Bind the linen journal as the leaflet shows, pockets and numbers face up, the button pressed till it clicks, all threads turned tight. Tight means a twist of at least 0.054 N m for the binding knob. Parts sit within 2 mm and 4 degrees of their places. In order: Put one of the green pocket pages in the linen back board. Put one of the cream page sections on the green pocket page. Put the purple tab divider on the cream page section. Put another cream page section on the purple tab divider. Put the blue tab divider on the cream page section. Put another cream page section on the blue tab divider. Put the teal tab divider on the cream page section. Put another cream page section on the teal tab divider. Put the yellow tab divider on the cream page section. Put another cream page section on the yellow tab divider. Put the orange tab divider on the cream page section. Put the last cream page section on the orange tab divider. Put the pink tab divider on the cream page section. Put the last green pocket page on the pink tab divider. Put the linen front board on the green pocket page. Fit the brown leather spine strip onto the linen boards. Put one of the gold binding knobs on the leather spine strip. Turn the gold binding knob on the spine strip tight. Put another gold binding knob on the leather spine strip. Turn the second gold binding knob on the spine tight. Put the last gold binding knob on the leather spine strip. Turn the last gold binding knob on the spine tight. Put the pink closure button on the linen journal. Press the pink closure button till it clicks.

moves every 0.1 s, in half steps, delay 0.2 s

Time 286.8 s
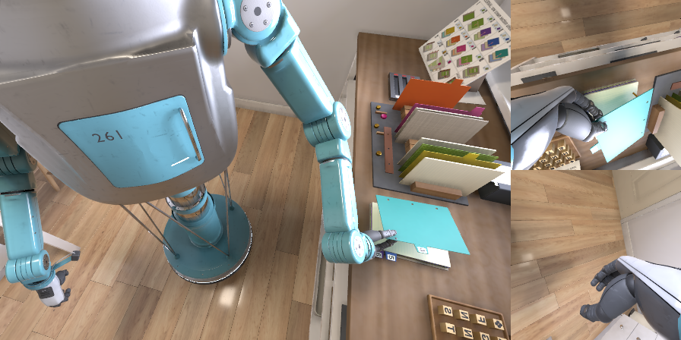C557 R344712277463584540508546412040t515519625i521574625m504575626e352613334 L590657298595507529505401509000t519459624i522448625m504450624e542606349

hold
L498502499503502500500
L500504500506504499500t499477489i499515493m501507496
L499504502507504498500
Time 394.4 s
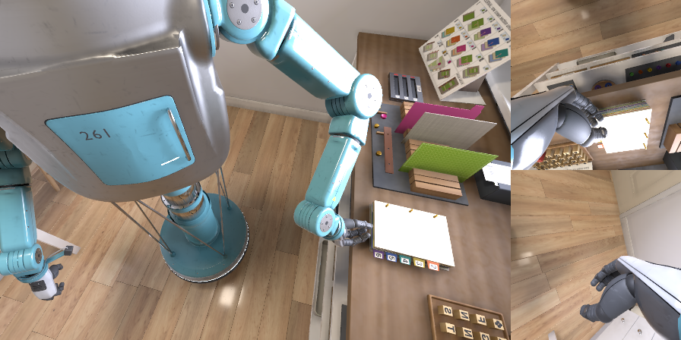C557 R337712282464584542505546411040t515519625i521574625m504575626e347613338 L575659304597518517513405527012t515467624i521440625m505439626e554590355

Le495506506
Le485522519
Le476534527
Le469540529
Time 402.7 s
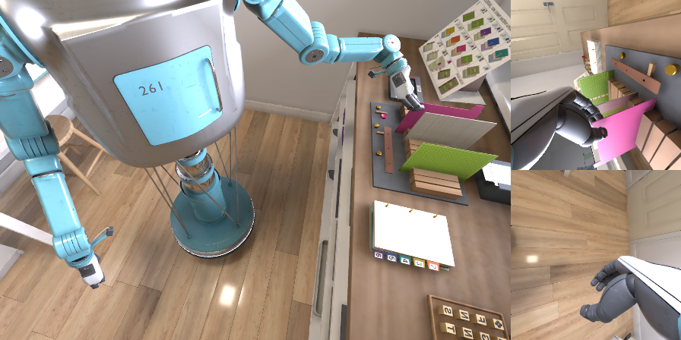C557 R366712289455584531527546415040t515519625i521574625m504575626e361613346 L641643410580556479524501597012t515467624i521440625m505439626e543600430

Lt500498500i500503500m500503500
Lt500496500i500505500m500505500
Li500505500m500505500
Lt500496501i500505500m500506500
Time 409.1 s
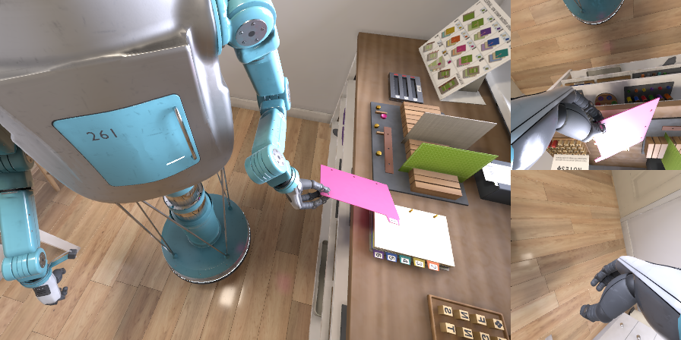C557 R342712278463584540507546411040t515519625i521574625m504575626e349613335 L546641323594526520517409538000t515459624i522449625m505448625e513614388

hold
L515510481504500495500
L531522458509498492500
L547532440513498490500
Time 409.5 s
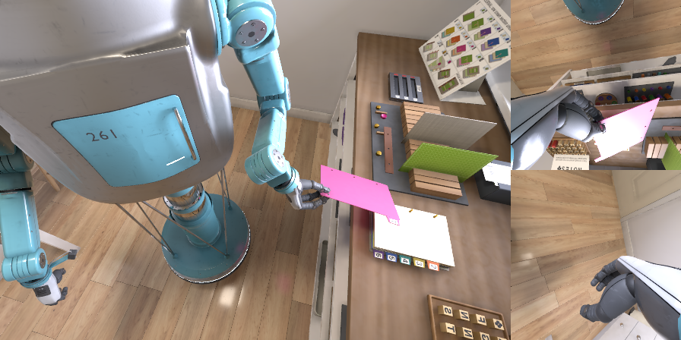C557 R342712278463584540507546411040t515519625i521574625m504575626e349613334 L546641322594525521516409538000t515459624i522449625m505448625e513614388

L555536429516498487500
L560538423517498485500
L560540423516500487500t504476489m499508496
L564540425512500489500
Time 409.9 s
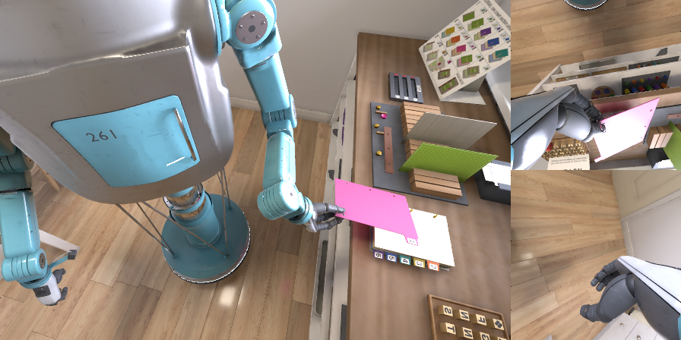C557 R342712278463584540507546411040t515519625i521574625m504575626e349613334 L558648307596512525506404526000t515459624i522449625m505448625e517618368

L563536430508500494500
L553528445504500498500m501510495
L540520463
L522512482
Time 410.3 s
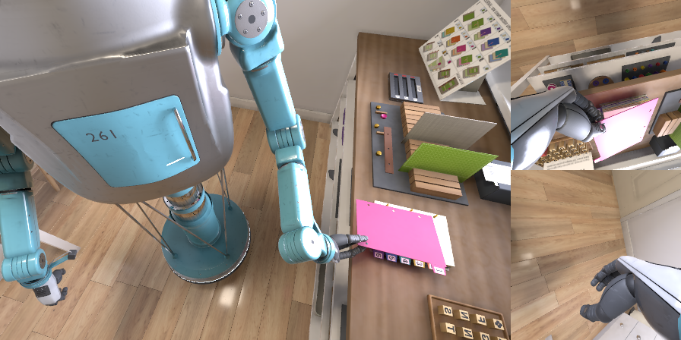C557 R342712278463584541507546412040t515519625i521574625m504575626e349613334 L571656292596504527499402519000t515459624i522449625m504448625e520617350

hold
Lm500508495
hold
hold
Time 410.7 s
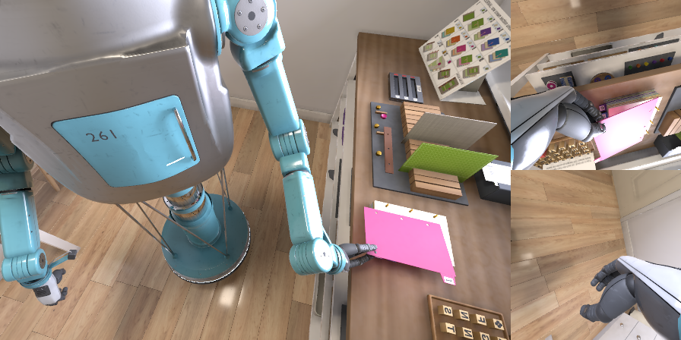C557 R342712278463584541507546411040t515519625i521574625m504575626e349613334 L574657290596505526500402520000t515459624i522449625m505448625e521616347

hold
L502498501
hold
L502500501
hold
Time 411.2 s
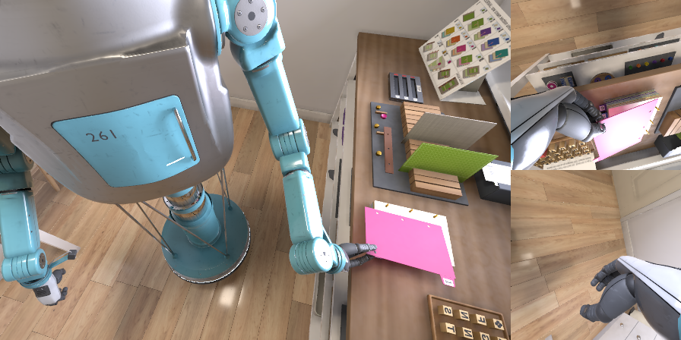C557 R342712278463584541507546412040t515519625i521574625m504575626e349613334 L574657290596505526500402520000t515459624i522449625m505448625e521616347

hold
Lt505475488
L508496506498500499500
L524488515496498499500
L539482524493496502500
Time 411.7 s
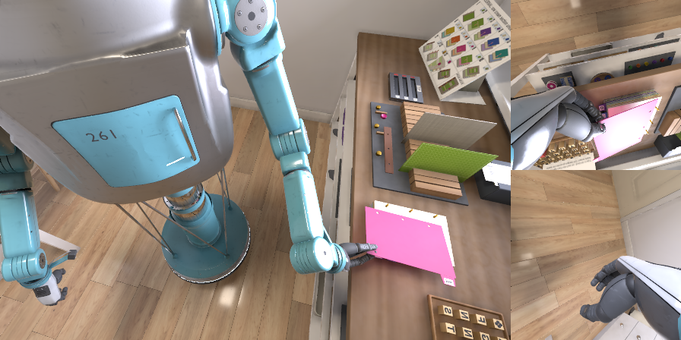C557 R342712278463584541507546412040t515519625i521574625m504575626e349613334 L575657290596505526500402520000t516459624i522449625m505448625e522616348

L546482530493496502500
L547490528494498501500
L544500525
L530512520
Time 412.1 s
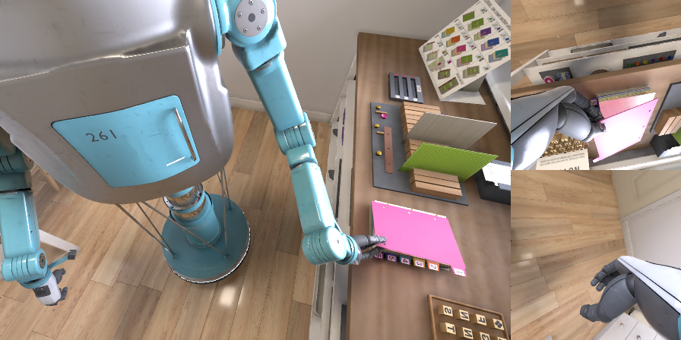C557 R342712278463584540507546411040t515519625i521574625m504575626e349613334 L583654296596507528500403524000t516459624i522449625m505448625e527614354

L515522510
L503522503
L500512500
hold
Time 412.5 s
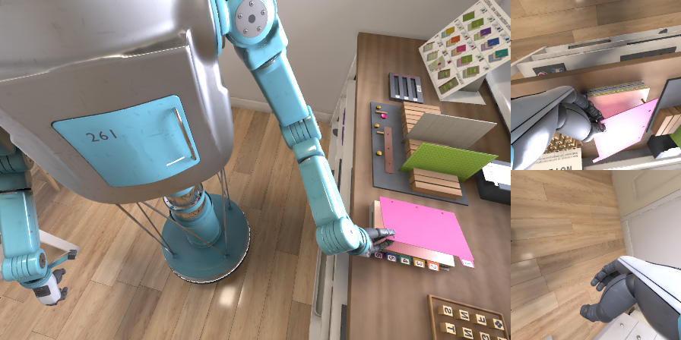C557 R342712278463584541507546411040t515519625i521574625m504575626e349613334 L589657299596508528500403525000t516459624i522449625m505448625e528614355

hold
hold
L498506499499500502500
L497512500
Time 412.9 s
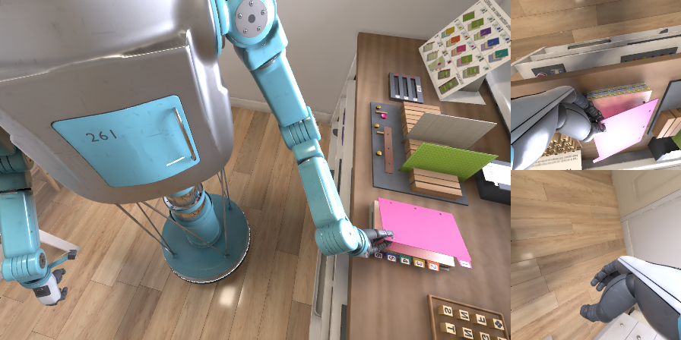C557 R342712278463584541507546411040t515519625i521574625m504575626e349613334 L589658299596508528500403525000t516459624i522449625m505448625e528614355

L499510502496500502500
L500504503496500502500
L502502501496500502500
L500502500494500501500
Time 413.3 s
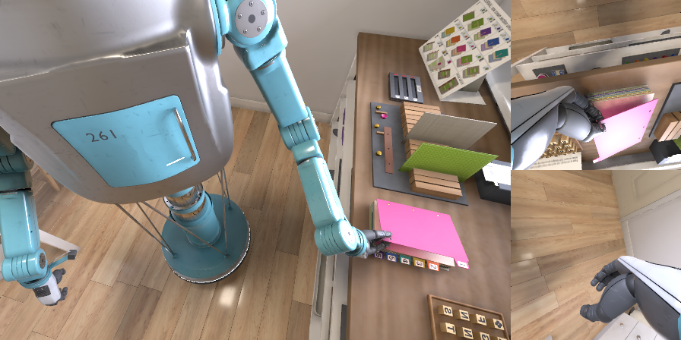C557 R342712278463584541507546412040t515519625i521574625m504575626e349613334 L588660299596509528501404527000t516459624i522449625m505448625e528614355

L499500502494500501500
L499500502494500501500
L500500500496500502500
L500498500496500502500
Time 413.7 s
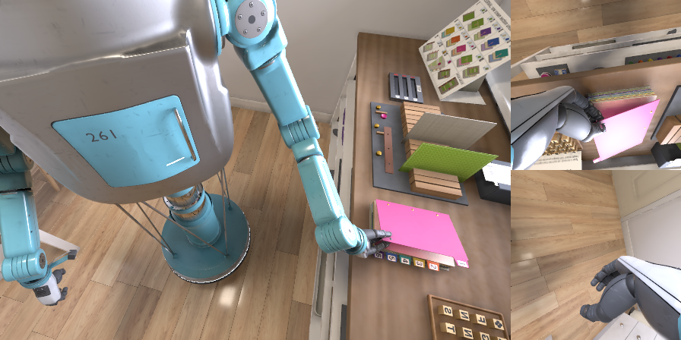C557 R342712278463584541507546412040t515519625i521574625m504575626e349613334 L588660299595511528502405530000t516459624i522449625m505448625e528614357

L502498501494500501500
L502498504494500501500
L500500503496500502500
hold
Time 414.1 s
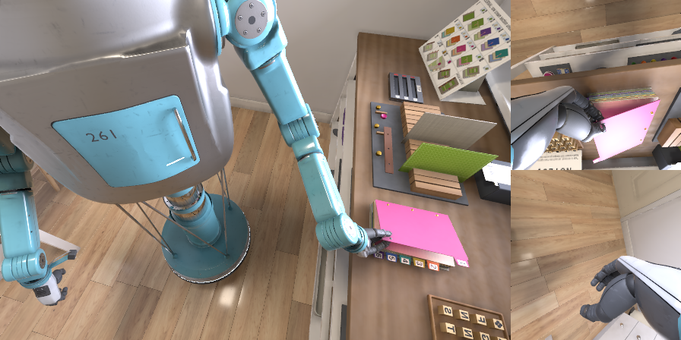C557 R342712278463584541507546411040t515519625i521574625m504575626e349613334 L588660299595513527503406534000t516459624i522449625m505448625e528614358

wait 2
Lt502487495i498508496m500504498
Lt500499500i500501500m500501500
Lt500501500i500499500m500499500
Lt500501500i500499500m500498500
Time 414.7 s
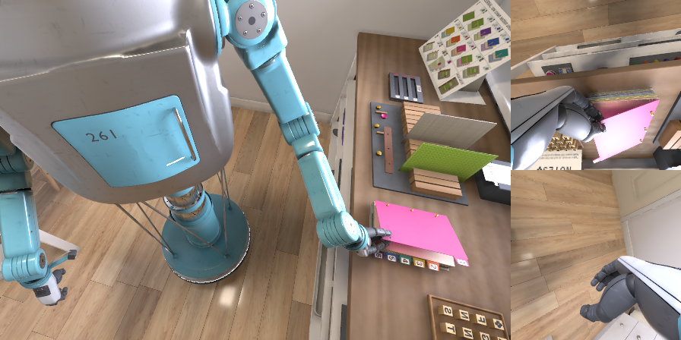C557 R342712278463584541507546411040t515519625i521574625m504575626e349613334 L588660300595514527504407535000t516459624i522449625m505447625e528614359

Lt500501499i500498499m500498499
Lt500502500i500497500m500497500
Lt500505500i500493500m500495500
hold
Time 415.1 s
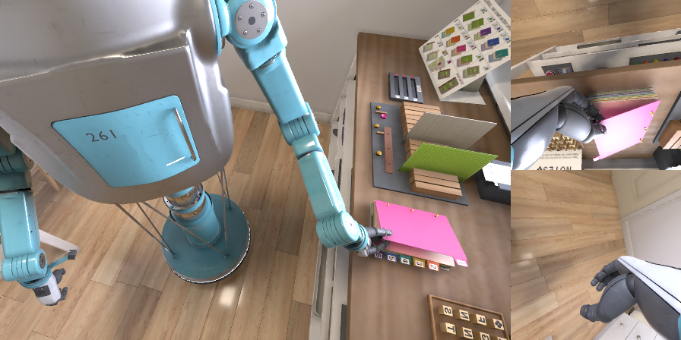C557 R342712278463584541507546411040t515519625i521574625m504575626e349613334 L588660300595514527504407535001t515462624i522447625m505445625e528614359

Li499496500
hold
hold
Lm499500500
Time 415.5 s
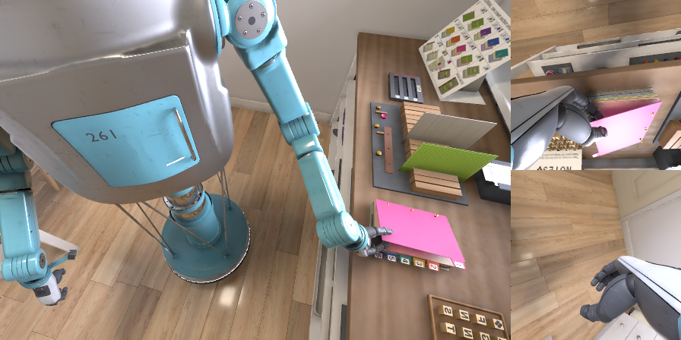C557 R342712278463584541507546411040t515519625i521574625m504575626e349613334 L588660300595514527504407535011t515466624i522440625m505440625e528614359

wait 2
L495500481
L489498460
L482496449
L478490448
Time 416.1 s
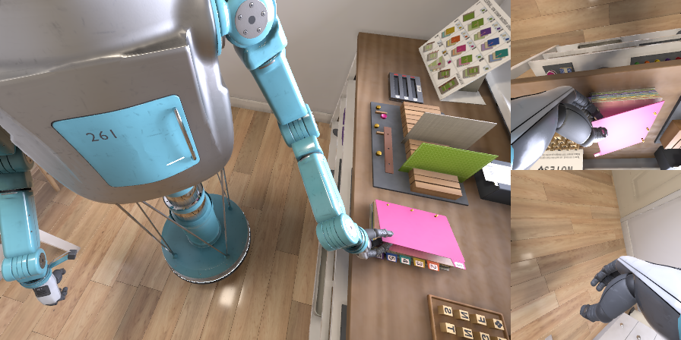C557 R342712278463584540507546411040t515519625i521574625m504575626e349613334 L588660297595514527504407535012t515467624i521440625m504440625e528614358

L479476457491502505500
L484460469480504509500
L498454483473506511500
L509452492470506514500
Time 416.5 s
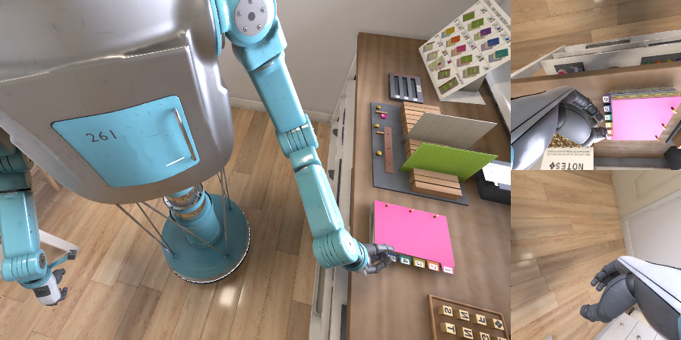C557 R342712278463584541507546412040t515519625i521574625m504575626e349613334 L583655286595519525508410542012t515467624i521440625m504440625e526614350

L518452494469506516500
L521452494467508515500
L522452495467508515500
L521454496467508515500e513492531
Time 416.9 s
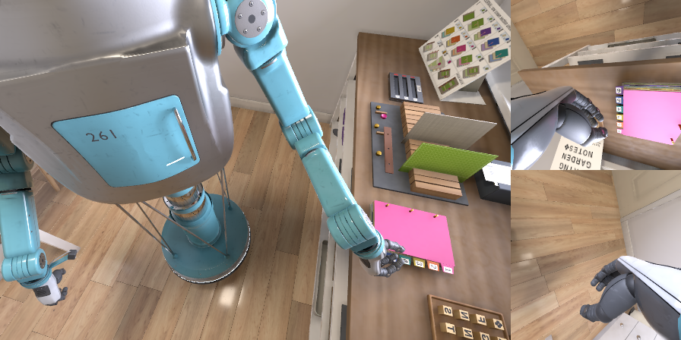C557 R342712278463584541507546412040t515519625i521574625m504575626e349613334 L586645284593535513520423561012t515467624i521440625m504440625e530613358

L522454495467506515500
L524454496467506515500
L524456496469508516500
L525456495470508514500
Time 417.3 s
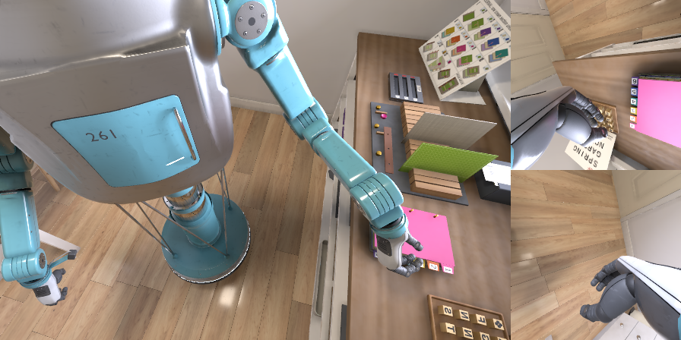C557 R341712278463584541507546412040t515519625i521574625m504575626e349613334 L590636282589545501530441575012t515467624i521440625m504440625e532612363

L525456495467506515500
L524458496469506513500
L520466498476506511500
L517474498481504508500
